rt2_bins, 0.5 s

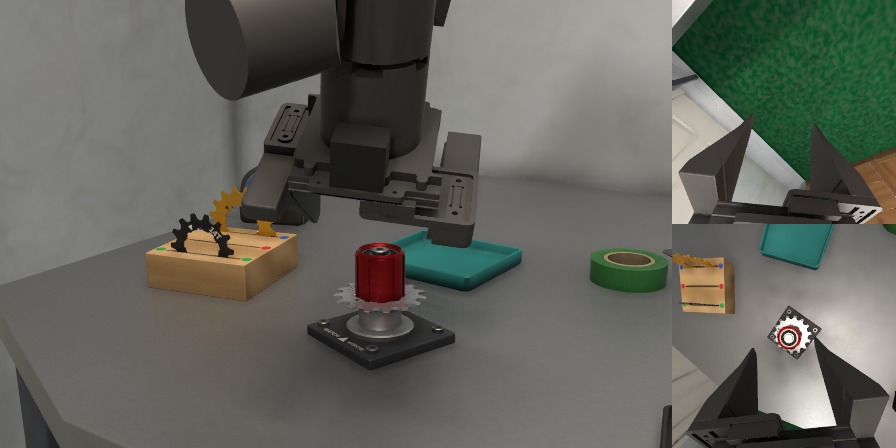R 406 -242 96, -3 -39 -92, -94 32 -11, 75. L 398 294 108, 0 1 -100, 1 100 1, 75. Camera 517 270 232, -16 -95 -26, -99 17 -2

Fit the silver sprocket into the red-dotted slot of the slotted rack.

0 127 133 112 110 156 173 0 128 128 128 128 128 128 0
